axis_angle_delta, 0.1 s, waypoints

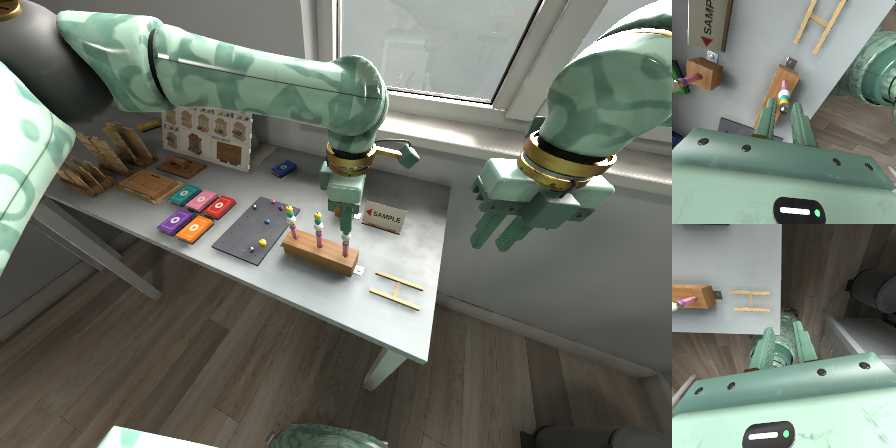R 440 -188 212, 0 0 -100, 0 -100 0, 26. L 496 31 165, 1 0 -100, -100 5 -1, 22. Base. Camera 206 11 475, 66 9 -74, 14 -99 0

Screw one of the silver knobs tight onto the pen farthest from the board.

right position: 0.0 0.0 0.1; rotation: -0.80 0.34 0.49 0.1
left position: 0.0 0.0 0.0; rotation: 0.00 0.01 1.00 26.3
base: 0.0 0.0 0.0
